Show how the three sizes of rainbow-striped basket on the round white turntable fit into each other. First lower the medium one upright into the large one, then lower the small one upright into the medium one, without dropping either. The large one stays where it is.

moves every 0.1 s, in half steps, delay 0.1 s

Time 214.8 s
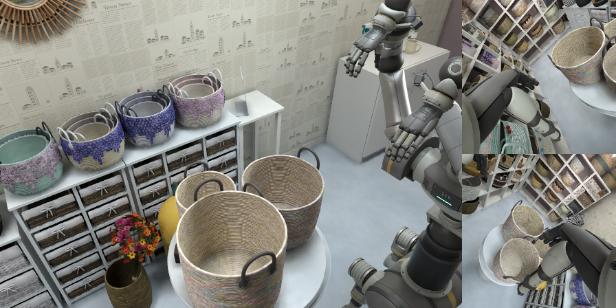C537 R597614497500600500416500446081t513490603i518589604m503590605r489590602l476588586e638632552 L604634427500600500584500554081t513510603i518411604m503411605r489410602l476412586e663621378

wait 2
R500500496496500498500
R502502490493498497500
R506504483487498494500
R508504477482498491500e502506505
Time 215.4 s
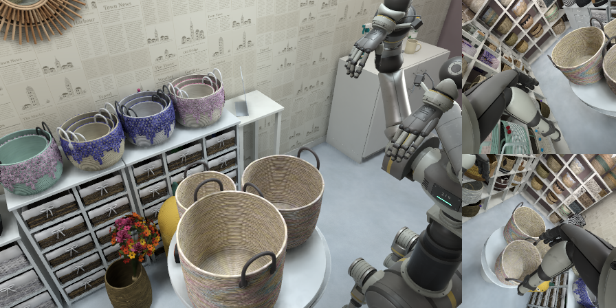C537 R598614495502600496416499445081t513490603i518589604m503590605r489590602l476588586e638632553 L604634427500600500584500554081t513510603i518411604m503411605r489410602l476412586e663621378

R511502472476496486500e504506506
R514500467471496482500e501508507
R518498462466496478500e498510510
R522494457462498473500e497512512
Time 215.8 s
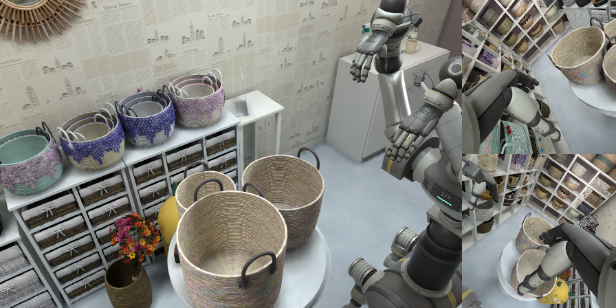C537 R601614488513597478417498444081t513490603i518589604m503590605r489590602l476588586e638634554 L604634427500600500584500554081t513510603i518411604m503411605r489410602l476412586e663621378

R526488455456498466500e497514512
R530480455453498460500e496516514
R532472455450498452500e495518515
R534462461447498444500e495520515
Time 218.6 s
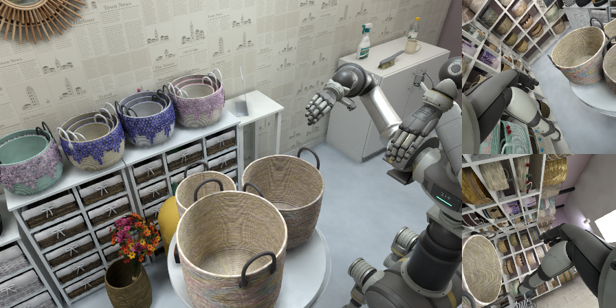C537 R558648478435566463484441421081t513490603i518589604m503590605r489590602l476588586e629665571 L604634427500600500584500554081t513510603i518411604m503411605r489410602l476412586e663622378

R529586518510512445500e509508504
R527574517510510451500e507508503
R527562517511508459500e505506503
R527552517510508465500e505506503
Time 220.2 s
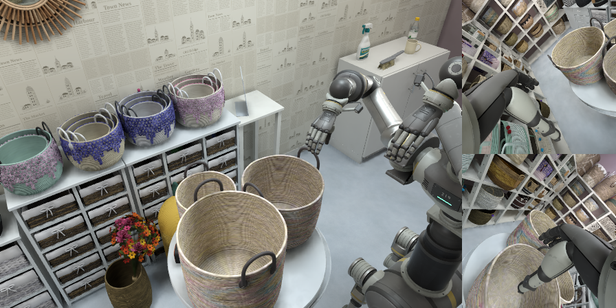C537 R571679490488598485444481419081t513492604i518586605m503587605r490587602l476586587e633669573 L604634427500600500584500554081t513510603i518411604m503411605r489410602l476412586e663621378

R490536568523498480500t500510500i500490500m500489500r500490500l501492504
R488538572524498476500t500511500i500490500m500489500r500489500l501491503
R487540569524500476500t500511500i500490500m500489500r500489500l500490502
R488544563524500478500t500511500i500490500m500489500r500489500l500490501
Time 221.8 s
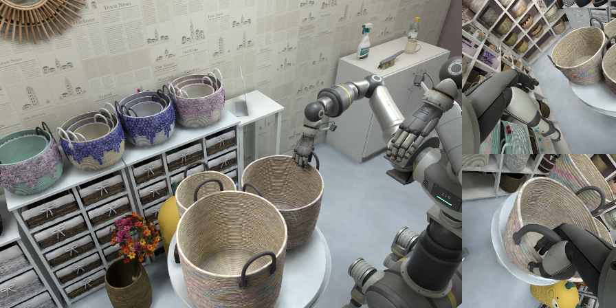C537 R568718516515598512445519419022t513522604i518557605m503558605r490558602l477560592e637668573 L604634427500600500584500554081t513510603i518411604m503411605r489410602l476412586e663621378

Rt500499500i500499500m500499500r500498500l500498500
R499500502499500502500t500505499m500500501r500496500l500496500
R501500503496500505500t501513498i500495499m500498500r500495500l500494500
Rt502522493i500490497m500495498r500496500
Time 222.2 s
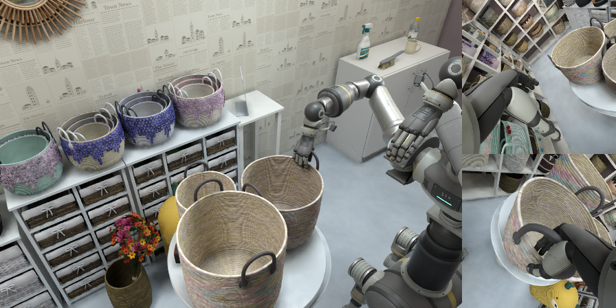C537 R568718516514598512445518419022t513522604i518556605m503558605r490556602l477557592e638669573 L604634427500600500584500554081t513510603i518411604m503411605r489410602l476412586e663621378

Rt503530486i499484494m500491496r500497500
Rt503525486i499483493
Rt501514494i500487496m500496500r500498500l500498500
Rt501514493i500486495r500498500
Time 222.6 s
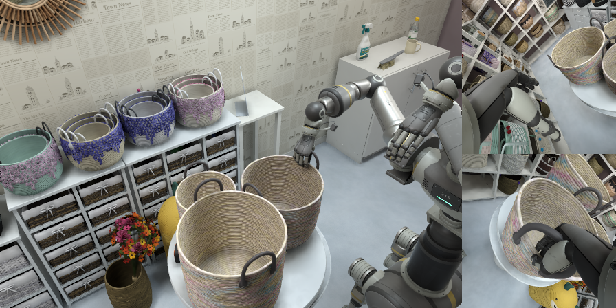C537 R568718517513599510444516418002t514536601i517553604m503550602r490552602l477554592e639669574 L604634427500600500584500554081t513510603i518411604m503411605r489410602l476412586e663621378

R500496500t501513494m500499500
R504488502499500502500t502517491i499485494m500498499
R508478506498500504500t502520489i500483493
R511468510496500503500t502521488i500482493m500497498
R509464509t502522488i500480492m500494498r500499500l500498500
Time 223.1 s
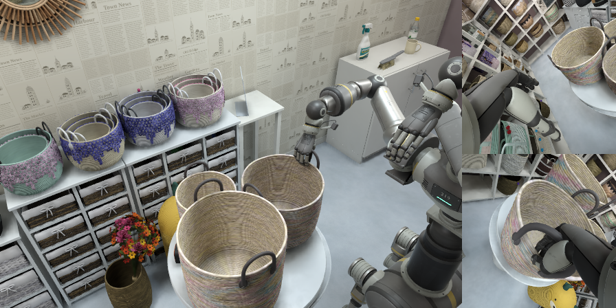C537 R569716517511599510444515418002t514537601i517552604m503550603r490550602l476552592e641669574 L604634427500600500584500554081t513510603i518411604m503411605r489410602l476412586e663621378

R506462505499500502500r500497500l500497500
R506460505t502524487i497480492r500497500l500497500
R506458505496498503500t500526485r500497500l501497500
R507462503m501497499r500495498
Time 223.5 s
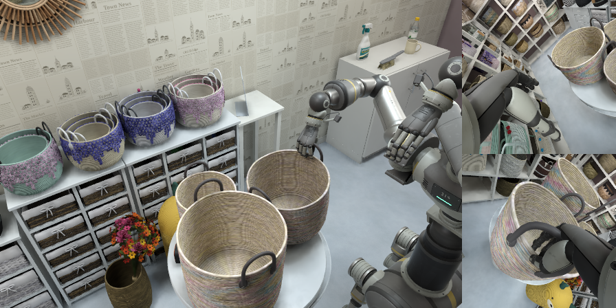C537 R570708519510599509444513418001t516535602i525549605m503547603r490548602l476550592e644668574 L604634427500600500584500554081t513510603i518411604m503411605r489410602l476412586e663621378

R504476502t501529483i491485493r501494497
hold
R498494499t504530482i495488494r501491496
R498494499496502503500t506531482i501490496r501492497
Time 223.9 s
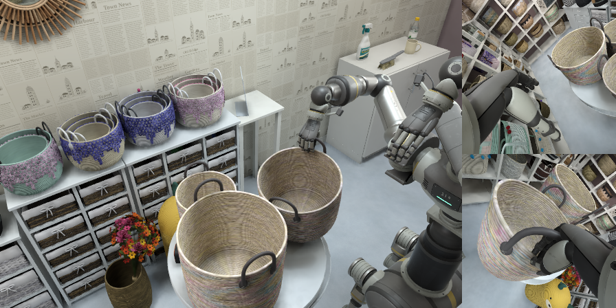C537 R571703519510599509445513418001t512533603i516546604m504547603r490550603l477548592e645668574 L604634427500600500584500554081t513510603i518411604m503411605r489410602l476412586e663621378

R500496500r501495498
Ri501488495
R500496500495500502500i499486494r500498499
R500488500491500505500i499485493r499500500
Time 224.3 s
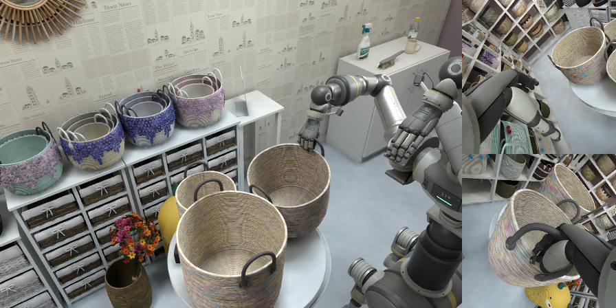C537 R571703519510599508444512418001t515533603i518548605m504546603r490545601l477548592e645668574 L604634427500600500584500554081t513510603i518411604m503411605r489410602l476412586e663621378

R500478500488498507500
R502468501483498512500i500486493
R503464504481500513500t502530481
R503460504479500512500i500487494
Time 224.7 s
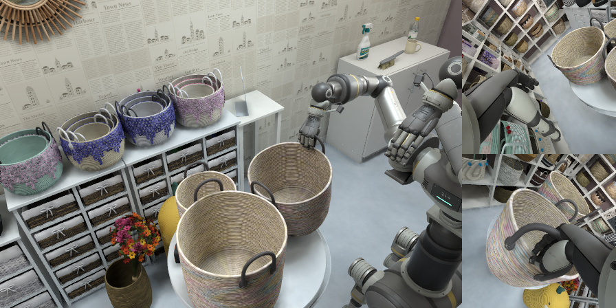C537 R571699519506600502444505417001t515533603i517547604m504546602r489546601l477548592e647670574 L604634427500600500584500554081t513510603i518411604m503411605r489410602l476412586e663621378

R501460503479500512500
R500468500483500512500i501488495
R502476501487500509500
R502484501t502531481i498487494
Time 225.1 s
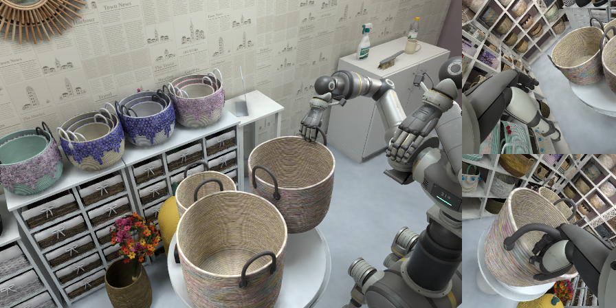C537 R571692519499599489444491417001t515533603i519547604m504546602r489546602l477548592e650674575 L604634427500600500584500554081t513510603i518411604m503411605r489410602l476412586e663621378

hold
hold
hold
R500484500496502505500t502531480r501497499
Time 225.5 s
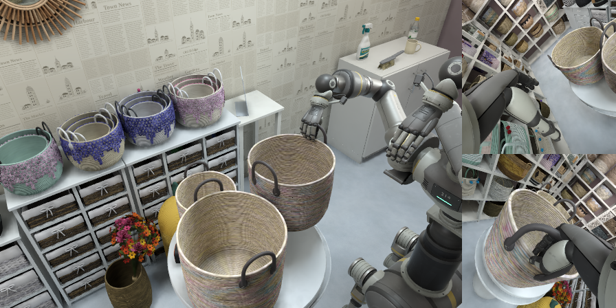C537 R571691519498599487444488418001t515533603i517547604m504546602r489546601l477548592e650675575 L604634427500600500584500554081t513510603i518411604m503411605r489410602l476412586e663621378

R500468500497504505500
R501456498501504507500
R501450498502504510500i500488495m500499500
R501452498
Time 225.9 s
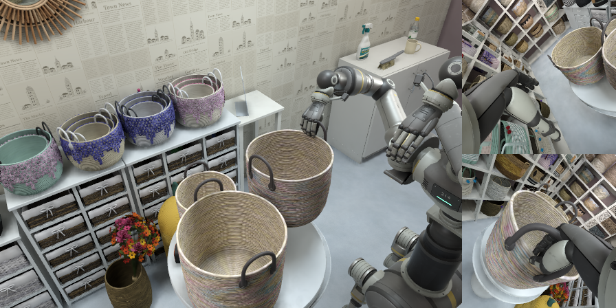C537 R571685519496599489443489419001t515533603i517547604m504546602r490545601l477548592e649673575 L604634427500600500584500554081t513510603i518411604m503411605r489410602l476412586e663621378

R502462501499502506500
R502480501t501531481
Ri500487494m500498499
R500496500
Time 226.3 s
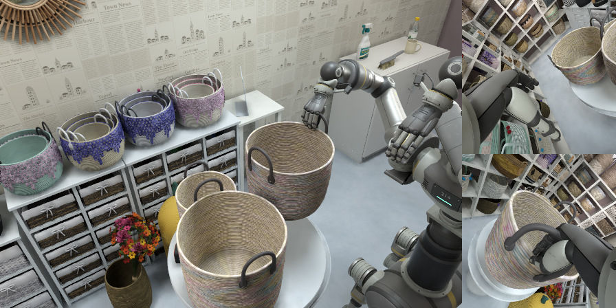C537 R571678519493599491442489419001t515533603i517548605m504546603r490545601l477548592e648671574 L604634427500600500584500554081t513510603i518411604m503411605r489410602l476412586e663621378

R500502500501500498500t504518489i500482492m500494498r500499500l500498500
R502496501
Ri500480492
R502496501499500502500t504519488i500480491l500499500
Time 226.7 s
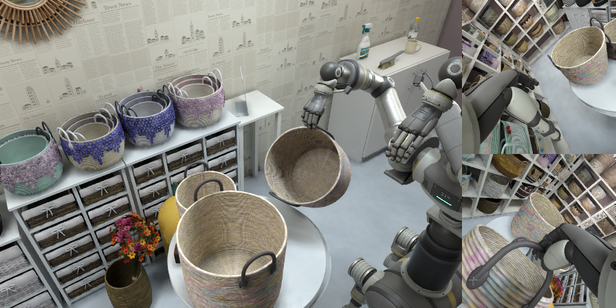C537 R571678519494599491442489419000t513544599i517548605m504545603r490544601l477546592e648670574 L604634427500600500584500554081t513510603i518411604m503411605r489410602l476412586e663621378

R500498500m500495498l500499500
Rl500498500
Rt504521487m500495497r500498499
Rm501495497r500497499
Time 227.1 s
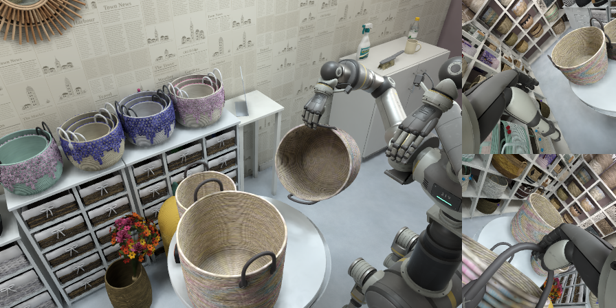C537 R571678520493599491442489419000t512543600i517546605m503544603r490545602l477545592e649671574 L604634427500600500584500554081t513510603i518411604m503411605r489410602l476412586e663621378

Ri499481491l501498499
hold
hold
Ri498479490m500494497
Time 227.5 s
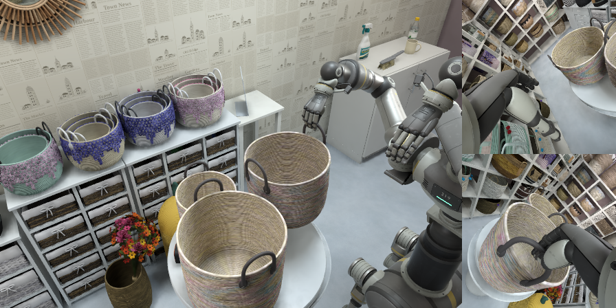C537 R571678519493599491442488419000t513544600i518547605m504544603r490543601l477543591e648671574 L604634427500600500584500554081t513510603i518411604m503411605r489410602l476412586e663621378

hold
hold
Rt504521486
hold
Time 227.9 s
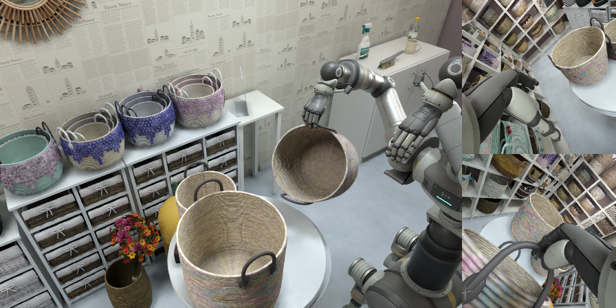C537 R571678519493599491442489419000t513544600i518546605m504543603r490543601l477543591e649671574 L604634427500600500584500554081t513510603i518411604m503411605r489410602l476412586e663621378

R499498497l501499500
hold
Rr500499500
Rl501499500
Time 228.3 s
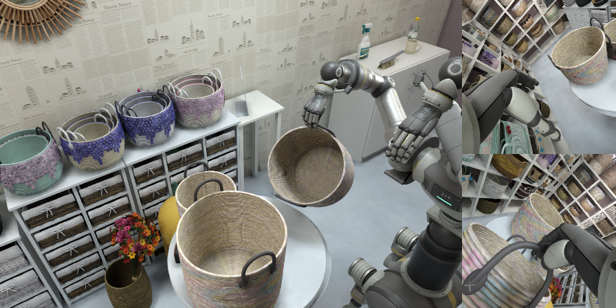C537 R571678519493599491442489419000t513544600i518546605m504543603r490543601l477542591e648671574 L604634427500600500584500554081t513510603i518411604m503411605r489410602l476412586e663621378

hold
hold
Ri498479489
Rr500497499
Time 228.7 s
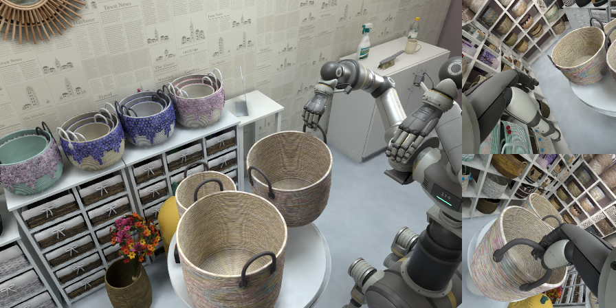C537 R571678519493599491442488419000t513544600i518546605m504543603r490543601l478542591e648671574 L604634427500600500584500554081t513510603i518411604m503411605r489410602l476412586e663621378

Rl501499499
Rl502499499
hold
hold
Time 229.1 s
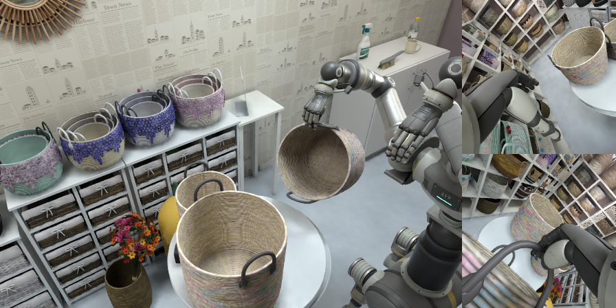C537 R571678519493599491442488419000t513544600i519545605m504543603r490541601l478542591e648671574 L604634427500600500584500554081t513510603i518411604m503411605r489410602l476412586e663621378

Rl501500500
hold
Rr501498500
hold
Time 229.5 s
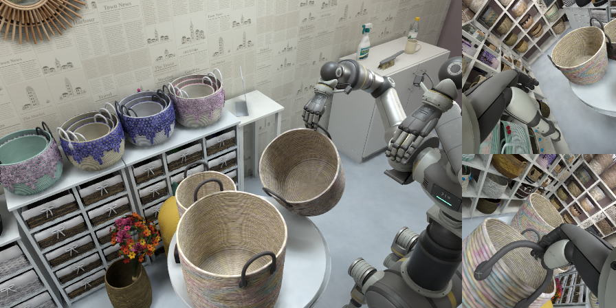C537 R571678519493599491442488419000t513544600i519545605m504543603r490540601l479542591e648671574 L604634427500600500584500554081t513510603i518411604m503411605r489410602l476412586e663621378

hold
Rr500498499
R506496507i497480489
R534492536e530526503
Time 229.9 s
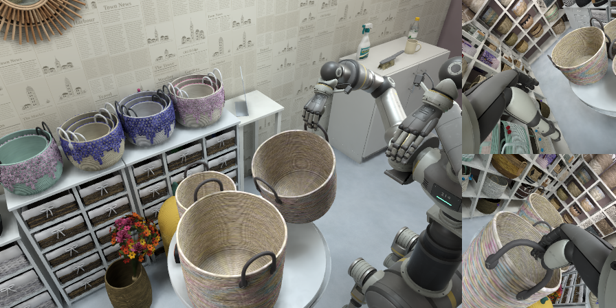C537 R571678519493599491442488419000t513544600i519545605m504543603r490539601l479542591e648671574 L604634427500600500584500554081t513510603i518411604m503411605r489410602l476412586e663621378

R564488566e542564509
R580486580e535586510
R570488573e526572506
R525490527e501530503
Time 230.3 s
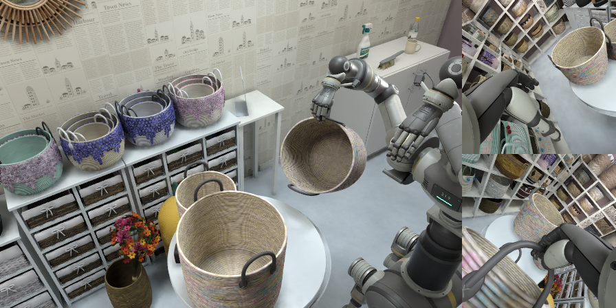C537 R582676531493599490442488420000t513544600i519545605m504543603r490539601l479542591e655682576 L604634427500600500584500554081t513510603i518411604m503411605r489410602l476412586e663621378

R478490476
R444488440
R434488429
R456492453
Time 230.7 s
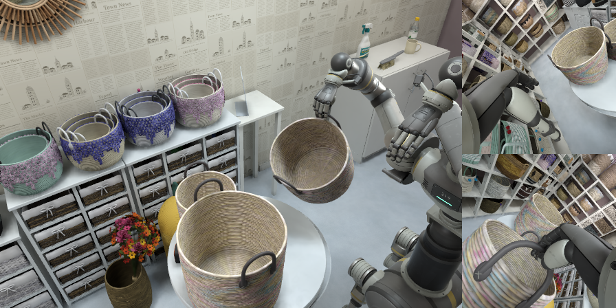C537 R580675529493599491442488419000t513544600i519545605m504543603r490539601l479542591e650683576 L604634427500600500584500554081t513510603i518411604m503411605r489410602l476412586e663622378

R486494482
hold
hold
Ri498480489
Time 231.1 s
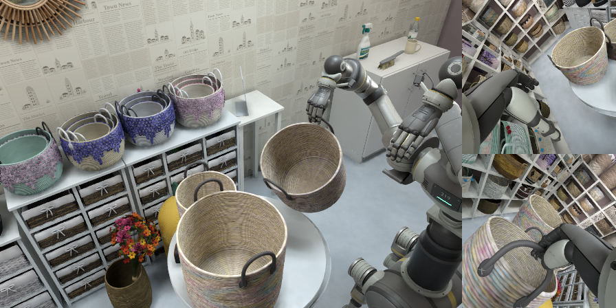C537 R575674523493599491442489419000t513544600i519545605m504543603r490539601l479542591e643680576 L604634427500600500584500554081t513510603i518411604m503411605r489410602l476412586e663621378

R500498500
R500498500500502500500
R502496501500508500500
R503496499500514500500
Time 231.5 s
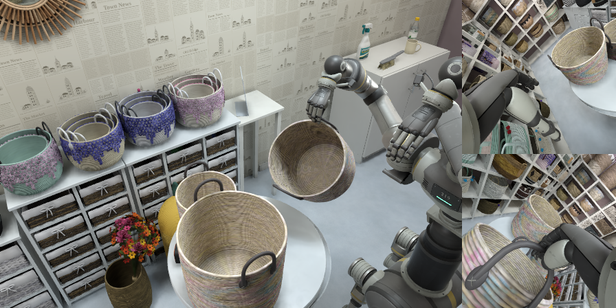C537 R575674523493599491441488420000t512544600i517545605m504543603r490539601l479542591e644680576 L604634427500600500584500554081t513510603i518411604m503411605r489410602l476412586e663621378

R501496498500518500500
R501498498500522500500
R501498498500528500500
R503496499502532501500l499501500
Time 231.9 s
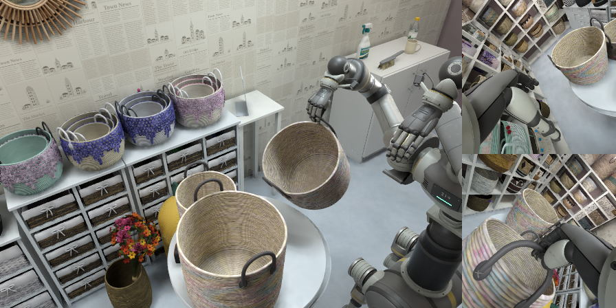C537 R575674523492599492431489428000t512544600i517545605m504543603r490539601l479542591e647679576 L604634427500600500584500554081t513510603i518411604m503411605r489410602l476412586e663621378

R503496499502536501500
R504498497500538500500
R502498496499538502500l499500500e515490496
R501496498499536502500e503498499
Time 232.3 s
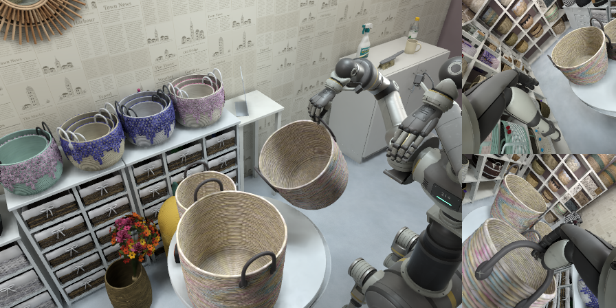C537 R575674523491599495415489448000t512544600i517545605m504543603r490539601l478543591e654674574 L604634427500600500584500554081t513510603i518411604m503411605r489410602l476412586e663621378

R501496498500536500500e493500501
R501496498500538500500i499480490r500499499e493494501
R500498496500538500500
R495498496500536500500e495474496
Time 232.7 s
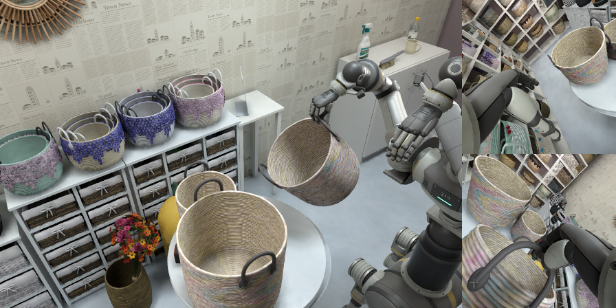C537 R575674522489599497404488474000t512544600i517545605m504543603r490539601l477543591e653673574 L604634427500600500584500554081t513510603i518411604m503411605r489410602l476412586e663621378

R492498494500536500500e479482497
R486498493500538500500e474474494
R480498491500538500500e476456489
R475496488500536500500
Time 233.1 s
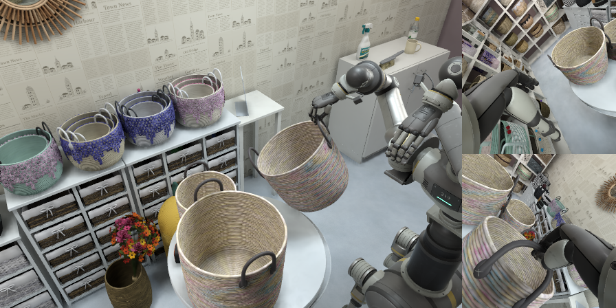C537 R573674521489599500401489501000t512544600i517545605m504543603r490539601l477543591e650668573 L604634427500600500584500554081t513510603i518411604m503411605r489410602l476412586e663622378

R469498486500536500500
R459500483500538500500
R451502481500538500500i499479489
R449500481500538500500
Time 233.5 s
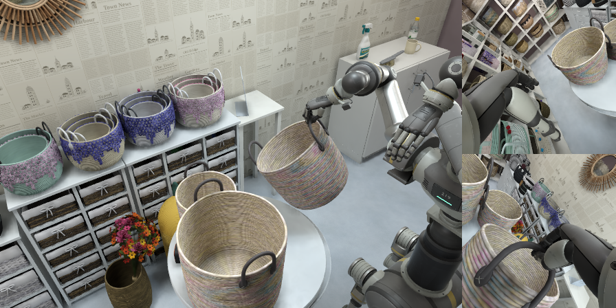C537 R566674518489599504405489528000t512544600i517545605m504543603r490539600l477543591e643655569 L604634427500600500584500554081t513510603i518411604m503411605r489410602l476412586e663621378

R449498481499538502500
R449498481499536502500
R449500481500536500500
R453500482502538501500
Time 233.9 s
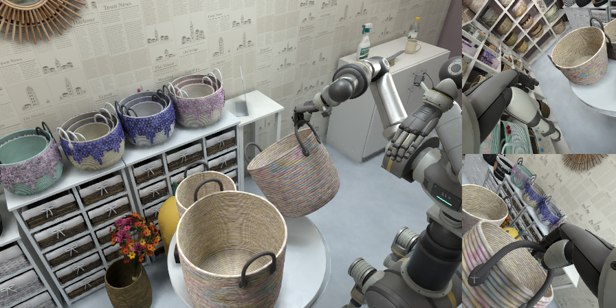C537 R555675514491599506416489554000t512544600i517545605m504543603r490539600l477543591e630643560 L604634427500600500584500554081t513510603i518411604m503411605r489410602l476412586e663621378

R458500485502538501500
R467498486500536500500
R472498489500534500500
R479498492499530502500
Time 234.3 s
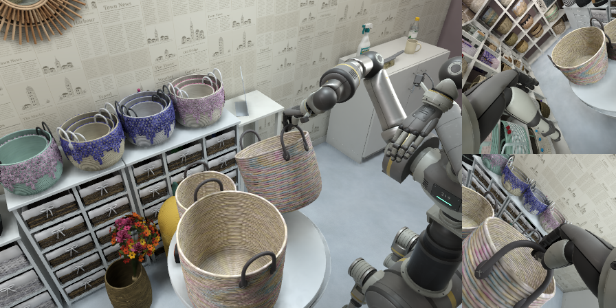C537 R546675511493599509434489575000t512544600i517545605m504543603r490539601l477543591e619633548 L604634427500600500584500554081t513510603i518411604m503411605r489410602l476412586e663621378

R487496494499524502500
R493496497500520500500
R496496498500516500500r500499500
R498498499500510500500
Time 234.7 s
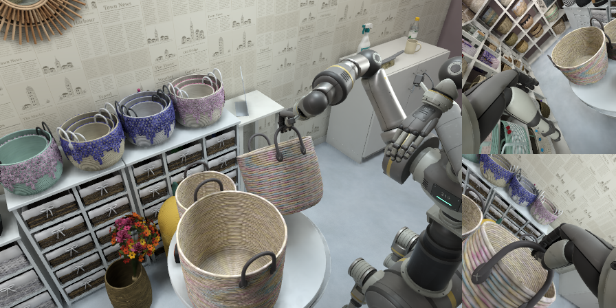C537 R542675510495599510450489586000t512544600i517545605m504543603r490539600l477543591e614629540 L604634427500600500584500554081t513510603i518411604m503411605r489410602l476412586e663621378

hold
Rr501498499
hold
hold
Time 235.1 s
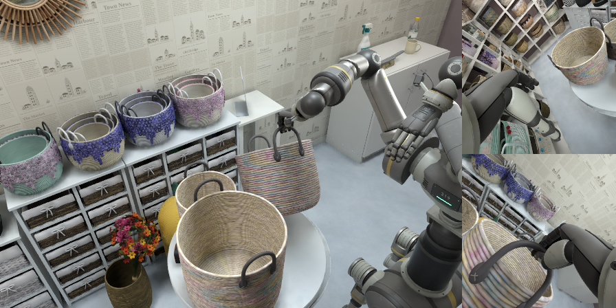C537 R542676510495599510454489588000t512544600i517545605m504543603r490539601l477543591e613628539 L604634427500600500584500554081t513510603i518411604m503411605r489410602l476412586e663621378

R501502498
R503508499r500499500
R504512497
R502510496
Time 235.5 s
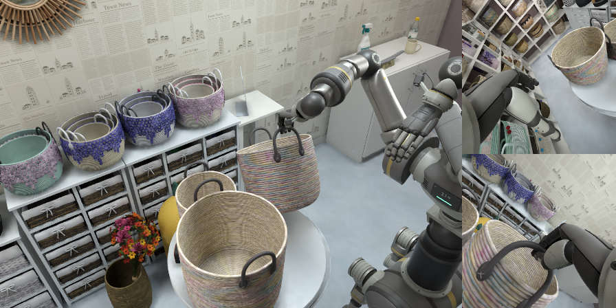C537 R542677509495599510454489588000t512544600i517545605m504543603r490538601l477543591e613628539 L604634427500600500584500554081t513510603i518411604m503411605r489410602l476412586e663621378

R503510495r500498499
R504510491
R506506487
R508504484498500499500e488508501
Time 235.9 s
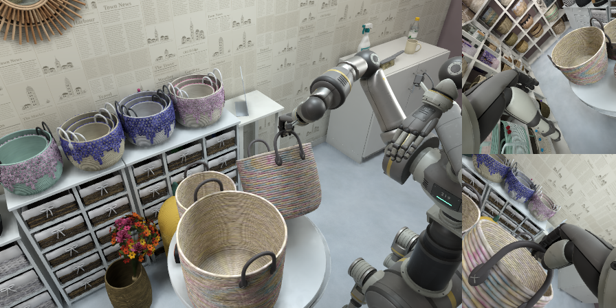C537 R543680508495599510454489588000t512544600i517545605m504543603r490539601l477543591e612629539 L604634427500600500584500554081t513510603i518411604m503411605r489410602l476412586e663621378

R508502477e483512503
R509504476498500499500e483508499
R511502472498500499500r500499500
R512502466496500498500
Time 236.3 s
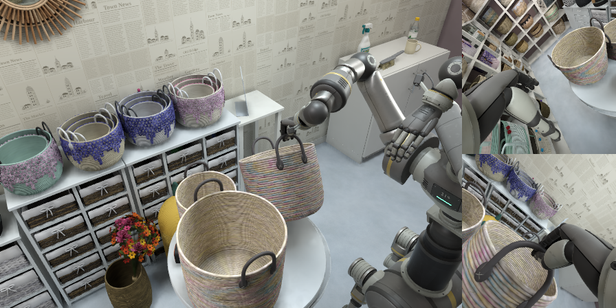C537 R544681504495599509454490588000t512544600i517545605m504543603r490538601l477543591e609630539 L604634427500600500584500554081t513510603i518411604m503411605r489410602l476412586e663621378

R513504462496500498500
R513504462496500498500r501500500
R512504466
R510504469496500498500
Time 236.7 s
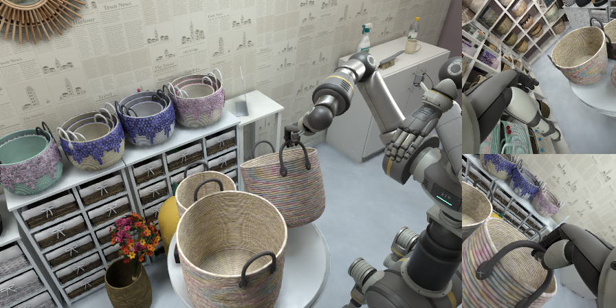C537 R547682496496600507454492588000t512544600i517545605m504543603r490539602l477543591e607628535 L604634427500600500584500554081t513510603i518411604m503411605r489410602l476412586e663621378

R507502481r500498499
R503502495
hold
hold
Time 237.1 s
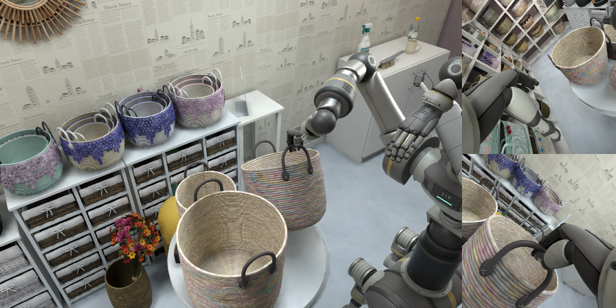C537 R548683492497600505454494588000t512544600i517545605m504543603r490538601l477543591e606627532 L604634427500600500584500554081t513510603i518411604m503411605r489410602l476412586e663621378

R506502487r500499499
R512506470497498501500e486506493
R519510454496496500500e476512491
R524514445495498497500r500498499e477502478
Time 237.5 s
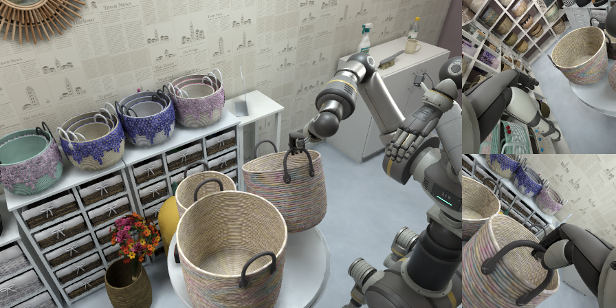C537 R550684488497600504453495588000t512544600i517545605m504543603r490538601l477543591e605627531 L604634427500600500584500554081t513510603i518411604m503411605r489410602l476412586e663621378

R528518440495498497500t505521486e480496468
R529520438495496497500e472504471
R527522438495496497500r501499500e472504469
R525524441493496497500e471506468
